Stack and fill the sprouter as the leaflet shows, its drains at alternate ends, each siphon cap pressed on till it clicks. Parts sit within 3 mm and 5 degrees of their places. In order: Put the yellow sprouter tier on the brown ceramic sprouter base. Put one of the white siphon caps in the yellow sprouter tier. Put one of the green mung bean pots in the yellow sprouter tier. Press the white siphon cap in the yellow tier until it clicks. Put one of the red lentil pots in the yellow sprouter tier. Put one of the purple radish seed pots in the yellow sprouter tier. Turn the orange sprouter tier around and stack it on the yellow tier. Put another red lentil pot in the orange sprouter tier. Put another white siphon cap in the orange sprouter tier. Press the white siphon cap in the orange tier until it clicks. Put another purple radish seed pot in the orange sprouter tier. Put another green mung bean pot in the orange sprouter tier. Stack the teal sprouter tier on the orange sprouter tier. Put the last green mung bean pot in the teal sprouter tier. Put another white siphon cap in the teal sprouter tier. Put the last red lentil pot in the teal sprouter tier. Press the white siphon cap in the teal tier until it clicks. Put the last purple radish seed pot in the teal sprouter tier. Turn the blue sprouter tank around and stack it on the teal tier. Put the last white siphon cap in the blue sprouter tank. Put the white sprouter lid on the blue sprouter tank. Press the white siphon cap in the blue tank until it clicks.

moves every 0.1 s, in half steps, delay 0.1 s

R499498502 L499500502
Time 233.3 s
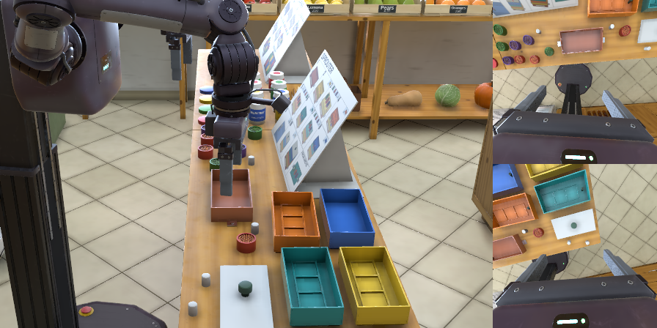C527 R494642517500600500488500401110e419558516 L463627623500600500487500401110e442535698

B501496504
R497498503 L497498503 B503487514
B506475528
B508464541
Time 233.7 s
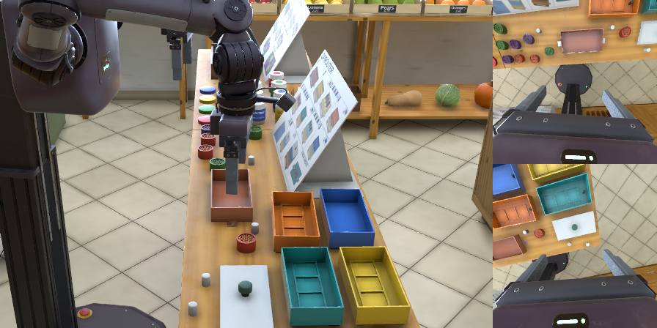C527 R497641518500600499491499400110e422558514 L463627622500600500490500400110e441535696

B511456549
B512452554
B513451556
B512454553
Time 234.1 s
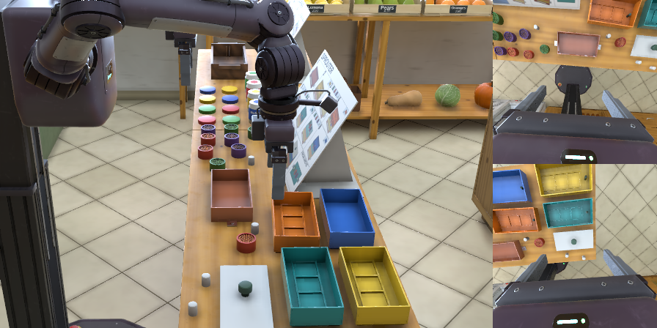C527 R516642515500600500506500400110e441558502 L467627613500600500506500400110e434535685

B510460546
B508469536
B505480523
B502492509
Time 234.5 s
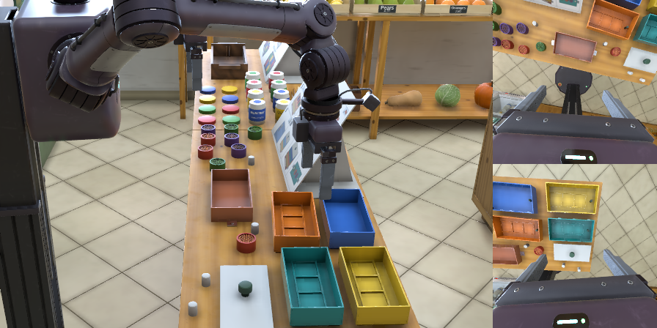C527 R533642516499600500519500402110e461558493 L471627607500600500519500402110e428535673

hold
hold
B500499501
R500500494
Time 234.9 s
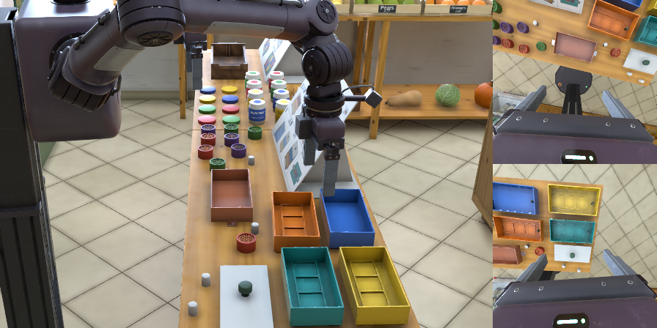C527 R533641517500600499520499402110e463558492 L470627608500600500519500402110e428535672

R501498487502500499500
R498494484503500497500
R496486485503500495500
R495482483503500495500
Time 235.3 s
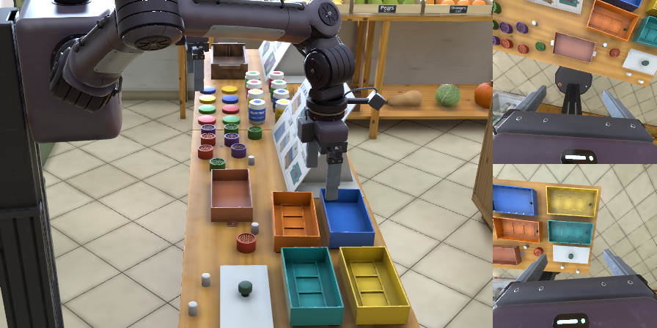C527 R534641514501600501520501402110e462559490 L471627606500600500519500402110e428535671

R496482476505500495500
R496484470507500494500e479502483
R497484466506500492500e475502482
R495482464508498492500e472508479
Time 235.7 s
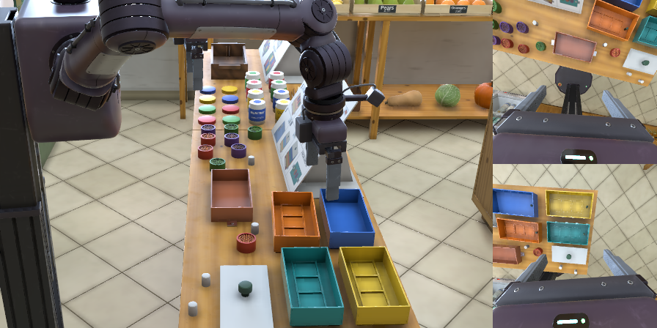C527 R534637508505600506520504402110e458559486 L471627607500600500520500402110e428535671

R493482465510498491500e470516473
R491484465510498489500e468518471
R489488466511496489500e468520471
R489492468513494488500e468526471
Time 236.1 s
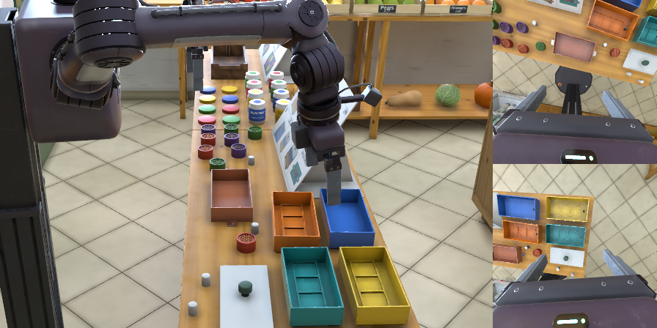C527 R533634500513598513522510403110e450563480 L471627607500600500520500402110e428535671

R490494472513492488500e470532471
R492498477515492488500e472536472
R493504483517490485500e474542472
R494508493517486485500
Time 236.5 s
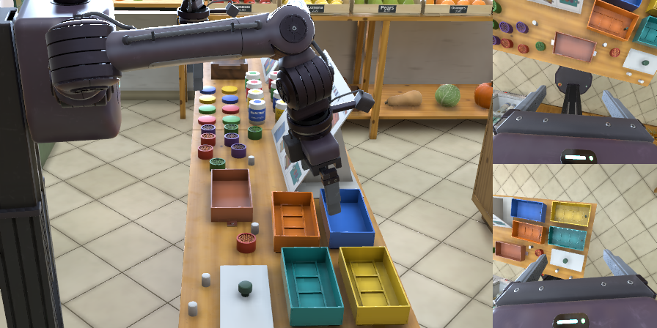C527 R531634493521594526529520406110e442570473 L471627607500600500520500402110e428535671

R497508503517484485500
R502510514518482483500
R507512525518478481500
R509512535518476481500e505564486
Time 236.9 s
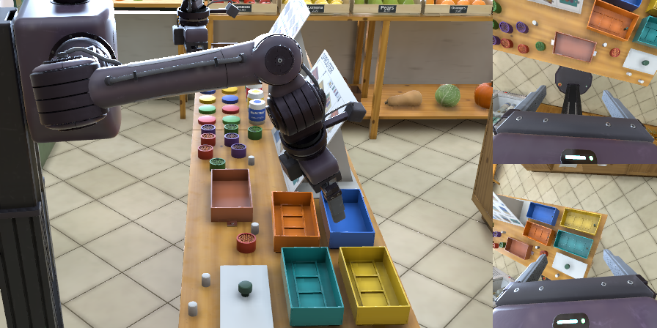C527 R532636494528586542545527415110e438581467 L471627607500600500520500402110e428535671

R512518544518476483500e513572488
R509536551518478489500e523568494
R503554557514482496500e529558501
R499564566513482501500e535556505
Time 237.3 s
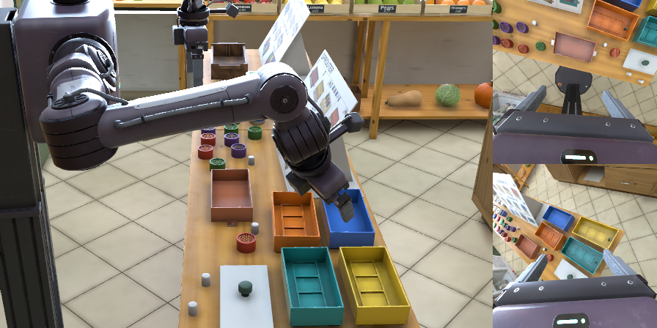C527 R535643504527577558561533428110e440595465 L471627607500600500520500402110e428535671

R500562577511478503500e544554511
R497556583507476504500e552546517
R500546593504474501500e557534520
R498542594502472499500e558526524
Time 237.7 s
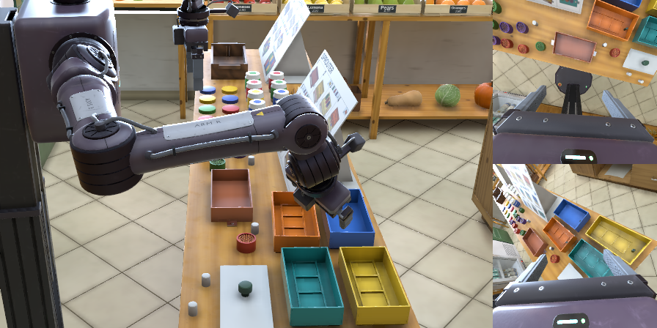C527 R535656521515573567571539442110e449606467 L471627607500600500520500402110e428535671

R497534592498470499500e562520531
R494528588495468497500e567510534
R493524583493468496500e563496535
R492518572488470495500e561486536
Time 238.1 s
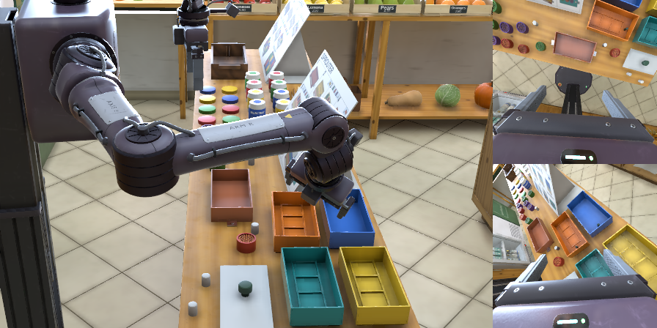C527 R535664540499574567584537460110e462610473 L471627607500600500520500402110e428535671

R494514562486470493500e556480539
R495512551483470492500e556472539
R496508540480472493500e553466544
R499504527479474491500e544458540
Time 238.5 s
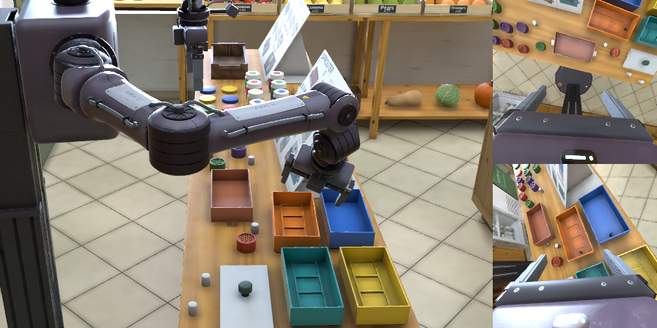C527 R535668553489581557593529477110e473605481 L471627607500600500520500402110e428535671

R502502516479476489500e535454540
R505498505477478490500e533458539
R508492498477480490500e526450537
R511490489474484488500e522452538
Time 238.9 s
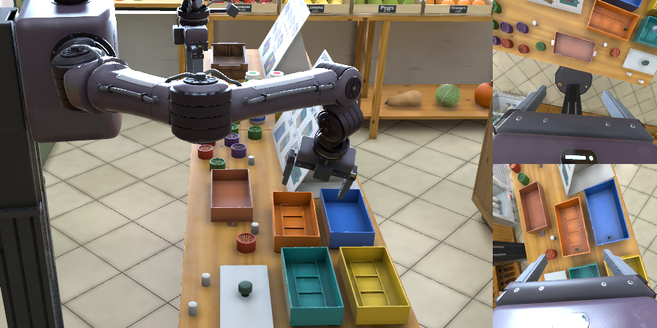C527 R536668556486590540598520490110e481596489 L471627607500600500519500402110e428535671

R514488482474486488500e518454537
R515484477477486490500e513452534
R516480473479488489500e508454531
R515478471479492491500e505458528
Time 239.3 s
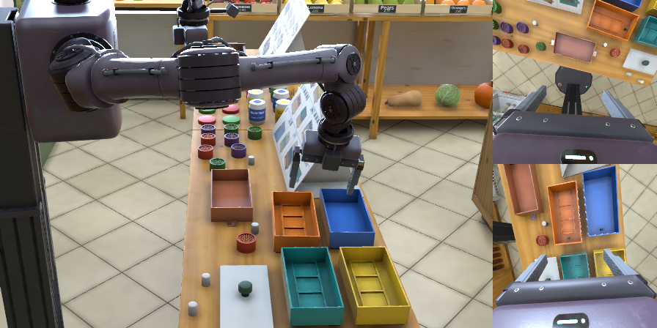C527 R540665551490597522599510499110e484585496 L471627607500600500520500402110e428535671

R515478471481494491500e502462524
R514478474483494490500e502466524
R512480474483494492500e502472522
R510480477486496495500e501476520
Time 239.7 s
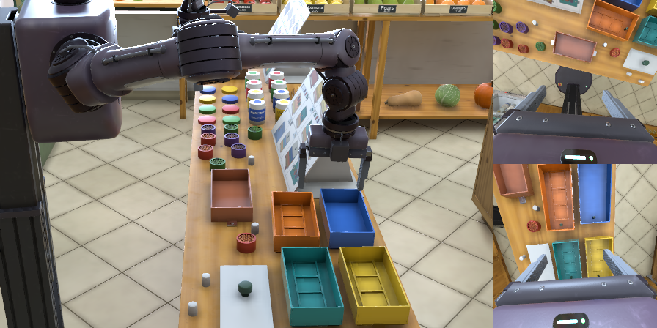C527 R544661545496600508600503503110e484576500 L471627607500600500519500402110e428535671

R508482481491498496500e500480516
R505486486493500496500e501486512
R502490491493500496500
hold
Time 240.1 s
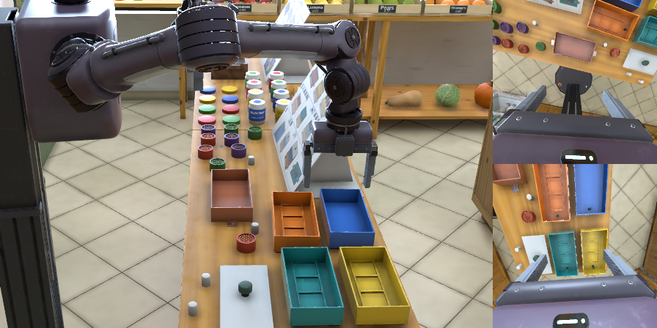C527 R546658541499600501600500504110e483572503 L471627607500600500520500402110e428535671

R498498501
hold
hold
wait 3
R493496504
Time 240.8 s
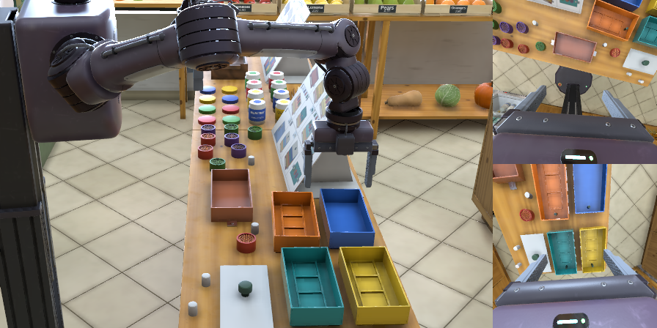C527 R546657540500600500600500504110e483571503 L471627607500600500520500402110e428535671

hold
hold
hold
R505510495 L501506512500496500460
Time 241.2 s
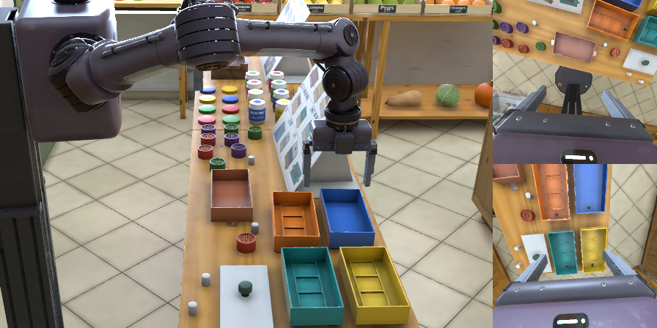C527 R546657540500600500600500504110e483571503 L471627607500600500520500402110e428535671

R514528484 L507516527500490500460
R527556470500498500500 L515532548500482500460
R541578460 L522544569500474500500
R548590454500500500500e532558520 L527554586499468498463
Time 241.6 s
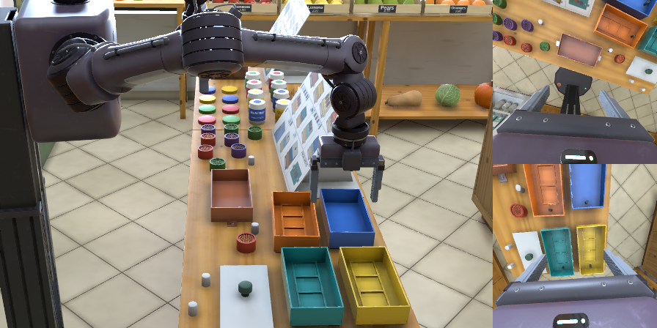C527 R550666535500600500600500505110e485575503 L474632614500600500529500404090e429536674

R549590452e535576522 L529562596499464498500e525544562
R544584455e532576527 L530564598500462500500
R537572461e527572530 L531564600500462500500
R524548473 L531562600501462498500e517556557
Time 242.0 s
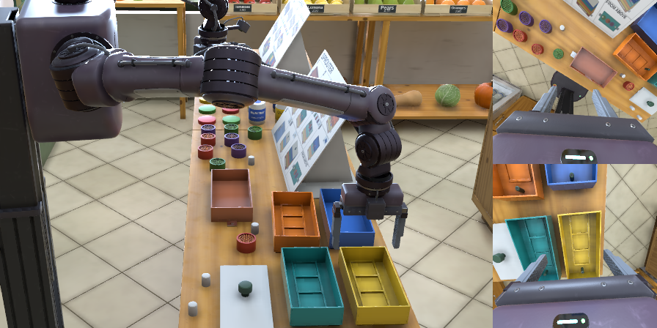C527 R561686525499600500600501505110e492589508 L481646635499600499555500416062e433545686

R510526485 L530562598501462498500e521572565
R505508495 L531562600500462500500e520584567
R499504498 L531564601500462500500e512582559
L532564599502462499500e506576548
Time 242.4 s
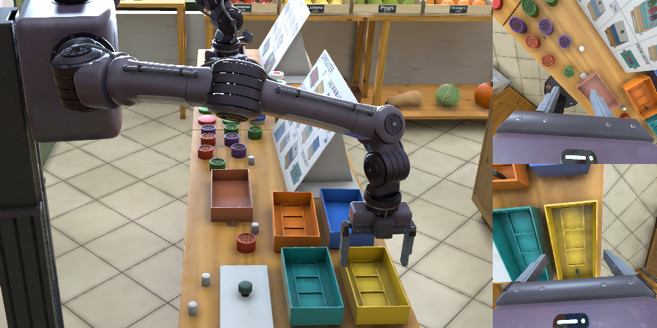C527 R564692522500600500600500504110e494596511 L488660656499600499576500435060e435559701

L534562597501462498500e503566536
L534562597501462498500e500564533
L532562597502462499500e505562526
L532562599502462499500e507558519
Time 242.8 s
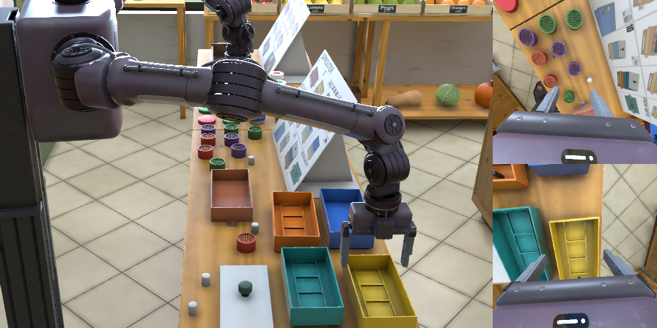C527 R565692522500600500600500504110e494596511 L495674677500600499592500460060e435575710

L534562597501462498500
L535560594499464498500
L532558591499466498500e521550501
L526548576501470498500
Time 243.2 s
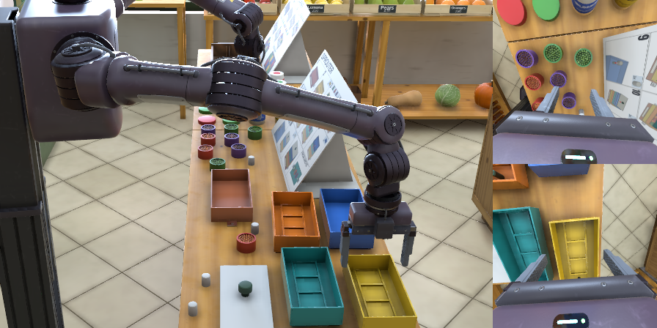C527 R565692522500600500600500505110e494596511 L503689699499600499599500487060e436585713

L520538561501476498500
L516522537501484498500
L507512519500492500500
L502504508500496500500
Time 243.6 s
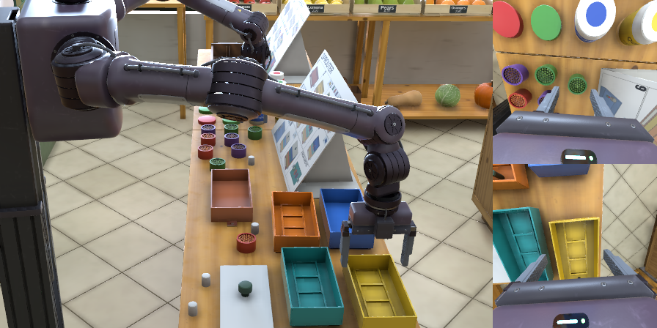C527 R565692522500600500600500505110e494596511 L507696711500600500600500503060e439592713

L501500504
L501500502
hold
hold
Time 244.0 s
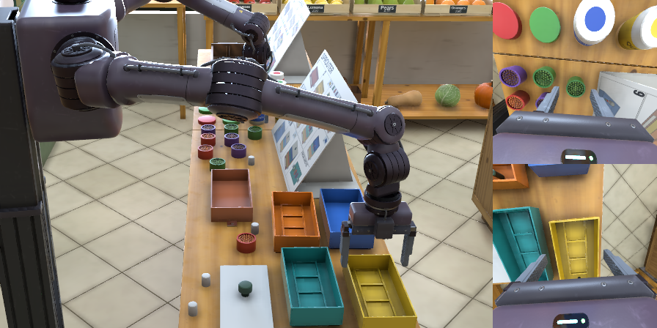C527 R565692522500600500600500504110e494596511 L507697712500600500600500504060e440593713

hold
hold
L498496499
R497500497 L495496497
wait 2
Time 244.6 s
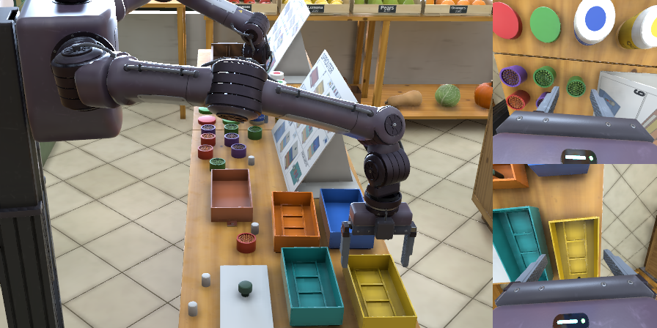C527 R565692521500600500600500504110e494596511 L507697711500600500600500504060e440593713

R496498499
hold
R497498497
R500502484
R500510469e504522509
R501532465e507542513
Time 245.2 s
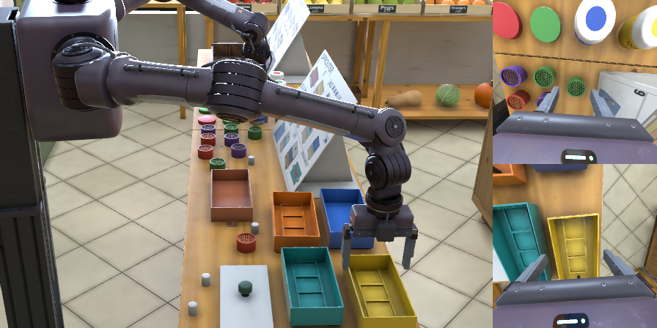C527 R565693519500600500600500505110e494596511 L507697712500600500600500504060e440593713

R500552469e506550521
R499548482e511538526
R498532494500500500478
R496516501
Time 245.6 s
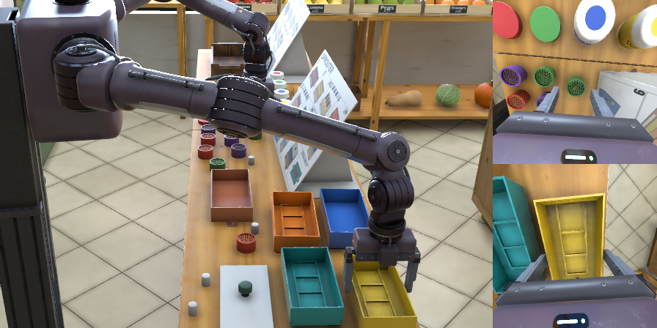C527 R566702514499600500600501505110e495604513 L507697711500600500600500504060e440593713

L496498501
hold
hold
hold
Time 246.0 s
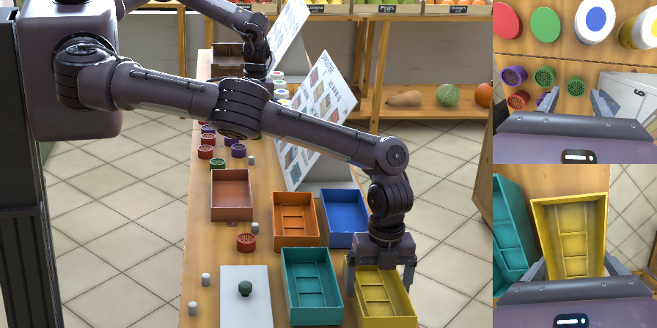C527 R566704514499600500600501505099e495606514 L507697712500600500600500504060e440593713

R496494499
R494480500
R493460504
R484432517
R474412536
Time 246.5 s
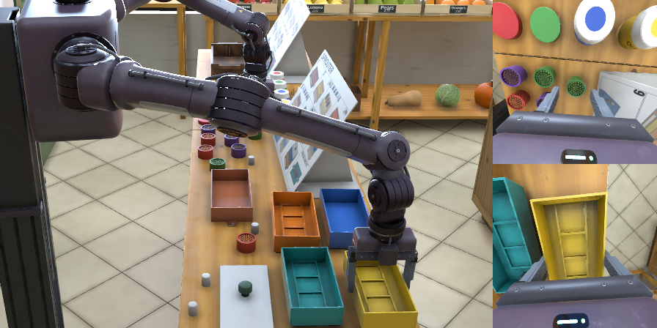C527 R566700514500600500600500504099e495603512 L507697712500600500600500504060e440593713

R456428561
R443456588
R435482600
R435496604e501492504
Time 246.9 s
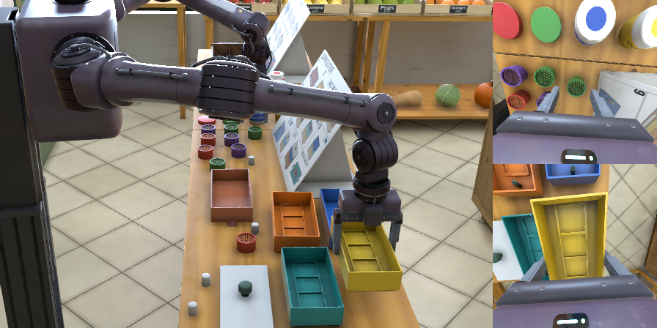C527 R558686527500600500600500504099e490593504 L507697711500600500600500504060e440593713

R435502604e506494513
R437500606e513500526
R435502604e517506533
R435502604e517488541
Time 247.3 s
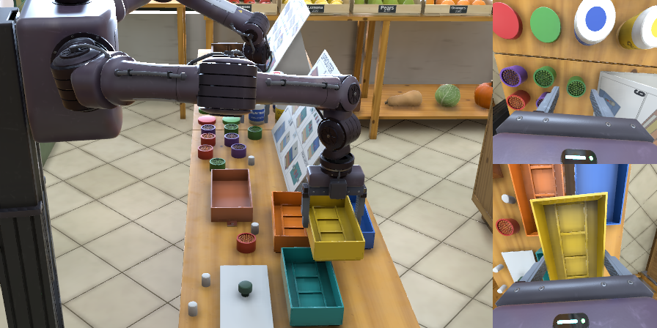C527 R544685550500600500600500504099e491592505 L507697712500600500600500504060e440593713

R436502604e520486553
R438500601e521498556
R434502602e521504563
R436502602
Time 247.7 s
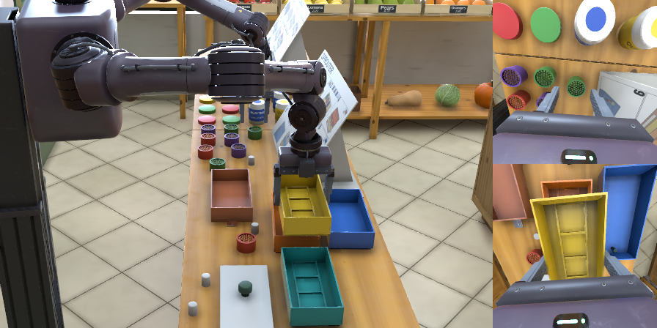C527 R530686574500600500600500504099e495590514 L507697712500600500600500504060e440593713

R436500604e517494580
R436500602e513490588
R436500602e508500587
R438502601e504512592
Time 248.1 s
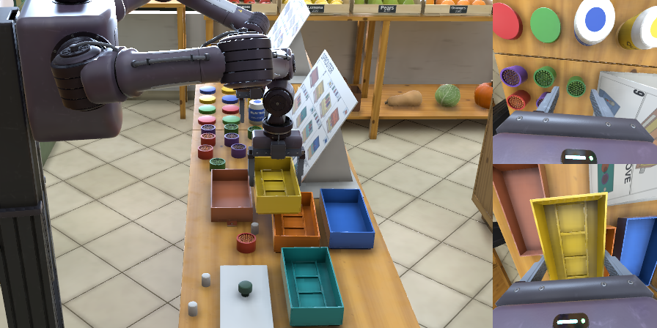C527 R516687597500600500600500504099e498589531 L507697712500600500600500504060e440593713

R444502592e499512583
R450500577e495510574
R464498553e493504553
R480498526e493494535
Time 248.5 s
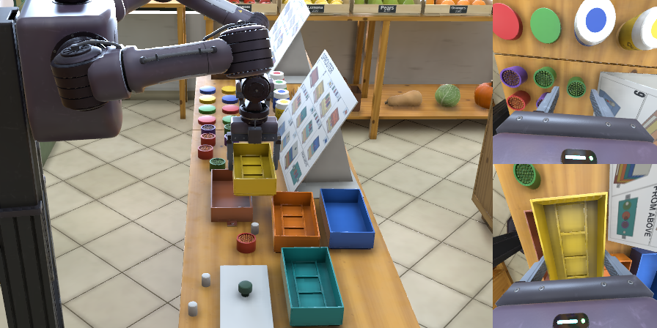C527 R504687618500600500600500504099e498591549 L507697712500600500600500504060e440593713

R490498511e495492520
R495498503e495490514
Re496490509
hold
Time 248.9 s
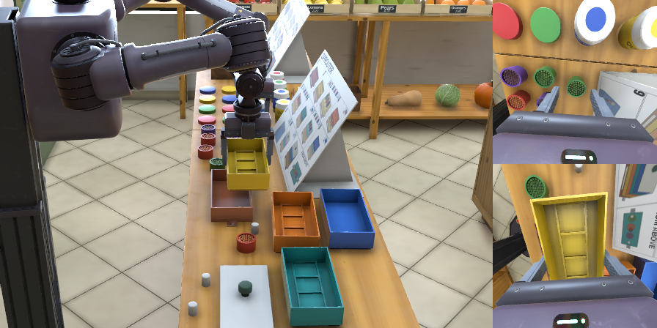C527 R501687622500600500600500504099e497589554 L507697712500600500600500504060e440593713

hold
hold
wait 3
R501498496
hold
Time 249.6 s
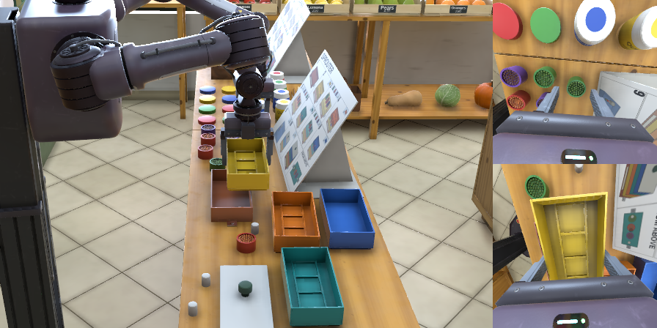C527 R501687622499600500600500505099e496588554 L507697712500600500600500504060e440593713

hold
hold
R484500486
R468504473499500498500
R454512460
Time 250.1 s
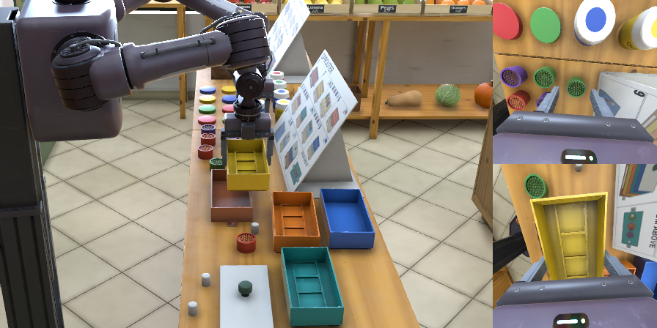C527 R501688621499600500600501505099e497589553 L507697712500600500600500504060e440593713

R449518458
R466524472
R487526489
R497522497
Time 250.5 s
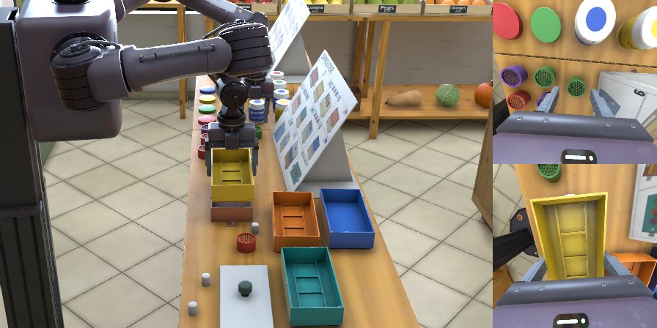C527 R492692614501600500600499505099e498591547 L507697712500600500600500504060e440593713

R500516500500500500511
hold
hold
R497502497
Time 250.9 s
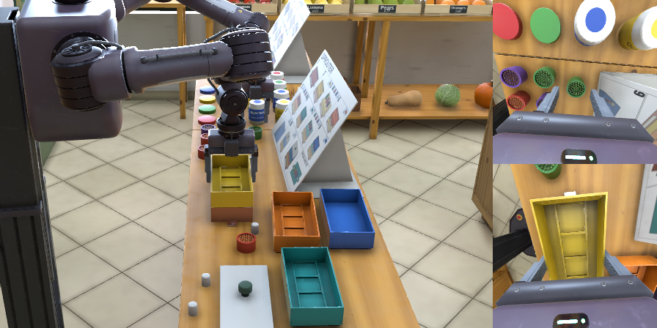C527 R492695614500600500600500504103e498593548 L507697712500600500600500504060e440593713

R497498497
R498484499
R499464498
R499436496e496464491
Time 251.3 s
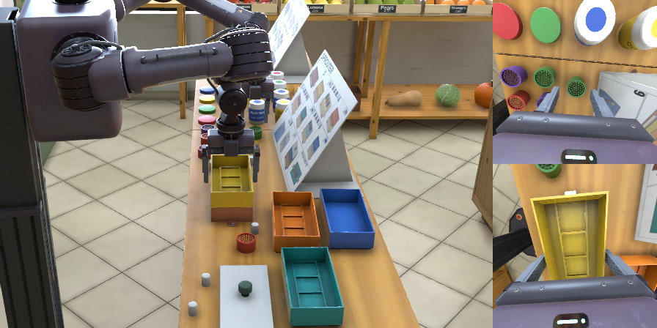C527 R492694614500600500600500505110e498593548 L507697712500600500600500504060e440593713

R500412492e492444484
R507406473e484424469
R517416448500500500460e482432447
R529442422500500500460e485460421
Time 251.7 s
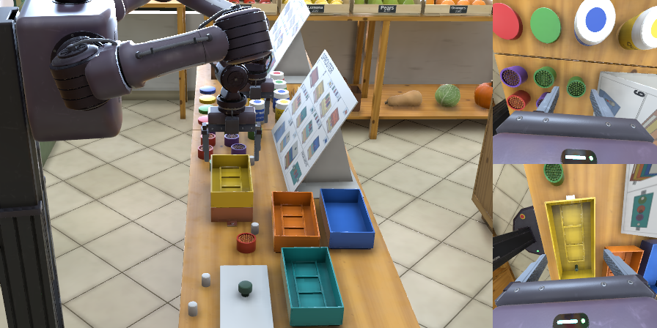C527 R493677611501600500600499505110e496580543 L507697712500600500600500504060e440593713

R536468402501500502460e486482407
R540480394501500502460e481490404
R539486397500500500460e476496411
R530514411498500501460e484510432
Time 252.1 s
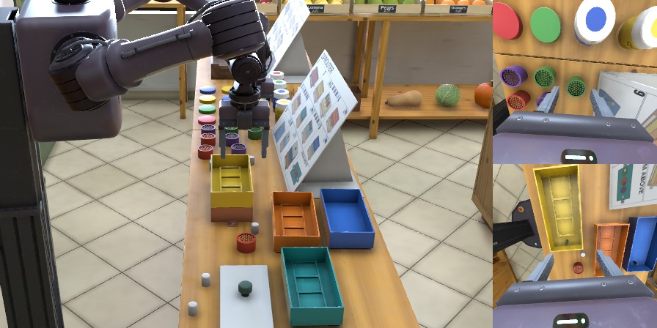C527 R501668592500600501600500504076e492574522 L507697712500600500600500504060e440593713

R523546430498500501466
R514580461
R505600486
R499598498e523548523
